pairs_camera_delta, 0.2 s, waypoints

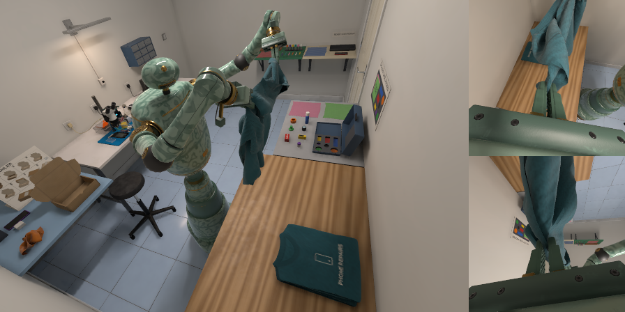R 52 -175 744, 56 6 83, -83 -3 56, 8. L 198 -450 1021, 9 99 -8, -89 11 43, 4. Base. Camera 1884, -14 -73 -67

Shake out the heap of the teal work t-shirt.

R: position x=+1 y=+3 z=-1 rotation rx=-0.3 ry=+0.2 rz=+0.3 grip=-3 | L: position x=+2 y=-1 z=+2 rotation rx=-0.1 ry=-0.1 rz=-0.1 grip=-3 | base forward=+0 left=+0 turn_left=+0.0
